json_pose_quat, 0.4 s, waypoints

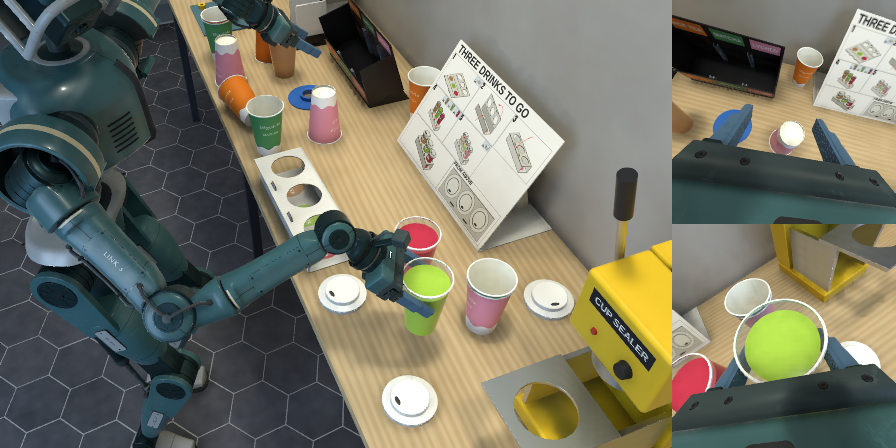R 696 -268 1005, 78 -5 -62, -6 -100 0, 83. L 433 402 1102, 70 32 -64, 42 -91 1, 84. Base. Camera 578 -1022 1927, -4 70 -71, 100 5 0
{"right": {"position": [0.696, -0.268, 1.005], "rotation": [0.015, 0.900, -0.027, 0.435], "gripper": 0.083}, "left": {"position": [0.433, 0.402, 1.102], "rotation": [0.087, -0.884, -0.195, -0.416], "gripper": 0.084}, "base": [0.000, 0.000, 0.000]}

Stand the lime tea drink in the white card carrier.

{"right": {"position": [0.696, -0.268, 1.039], "rotation": [0.016, 0.899, -0.027, 0.437], "gripper": 0.076}}
